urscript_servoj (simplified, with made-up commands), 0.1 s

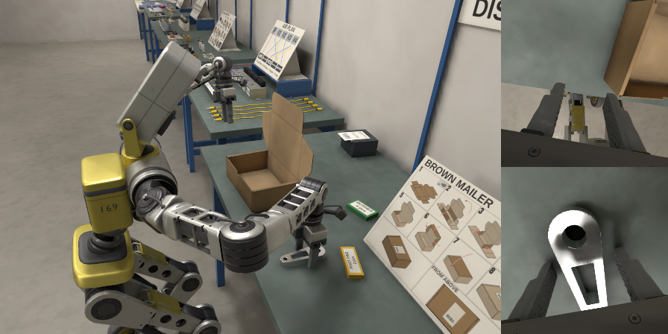R joints 124 67 -124 108 -78 84 -142, 408 -333 15, 0 0 -100, -2 -100 0, 65. L joints 103 62 -69 96 -66 112 -136, 402 284 182, 0 -26 -97, -1 -97 26, 44. Torso joints 231. Base. Camera -36 -1000 724, 34 81 -48, 93 -38 1
right: servoj([2.1577, 1.1627, -2.1560, 1.8806, -1.3691, 1.4721, -2.4801])
right: rq_move(104)
left: servoj([1.8047, 1.0809, -1.1996, 1.6841, -1.1525, 1.9493, -2.3679])
left: rq_move(154)
set_torso([0.231])
set_base([0.000, 0.000, 0.0000])

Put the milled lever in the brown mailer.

right: servoj([2.1536, 1.1645, -2.1497, 1.8818, -1.3727, 1.4722, -2.4795])
left: servoj([1.8056, 1.0797, -1.1994, 1.6831, -1.1521, 1.9504, -2.3670])
set_base([0.000, 0.000, -0.0001])
